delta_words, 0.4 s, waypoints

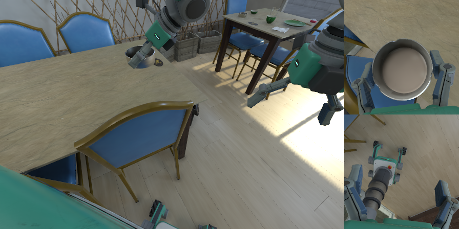R 241 228 206, 0 100 0, 93 0 -37, 116. L -108 215 442, -70 70 14, 19 0 98, 92. Base. Camera 1240, 0 75 66, 100 0 0

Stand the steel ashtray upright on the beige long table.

R right 0 L left 75 down 13 away 4 ccw 1 close 10
